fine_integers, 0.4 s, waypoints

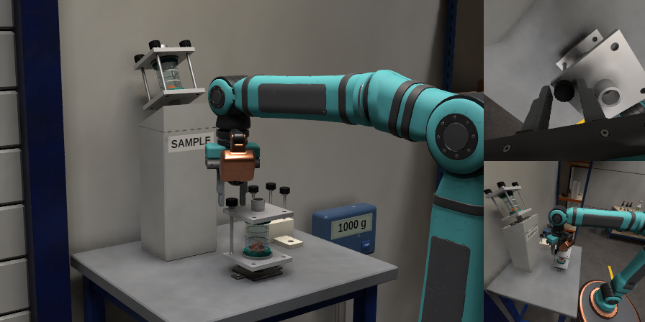R 503 232 161, 1 0 -100, -12 -99 0, 35. Camera -888 584 529, 95 -25 -19, -26 -97 1
50281,23229,16127,-31322,1836,-114,3466

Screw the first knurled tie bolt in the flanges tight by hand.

50348,23213,16134,-31001,5149,-46,0
